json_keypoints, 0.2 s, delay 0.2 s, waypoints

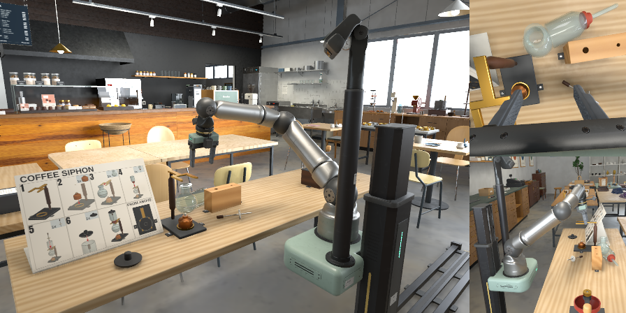R 470 314 248, 22 -4 -97, -6 -100 3, 76. Base. Camera -537 963 525, 76 -62 -21, -63 -78 1
{"arm": {"points": [443.1, 319.1, 365.2, 472.8, 362.0, 246.9, 466.6, 266.3, 249.6]}, "base": [0.0, 0.0, 0.000]}

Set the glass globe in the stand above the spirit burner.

{"arm": {"points": [497.5, 317.8, 346.2, 515.5, 363.7, 226.2, 512.5, 264.9, 228.6]}, "base": [0.0, -0.5, 0.000]}
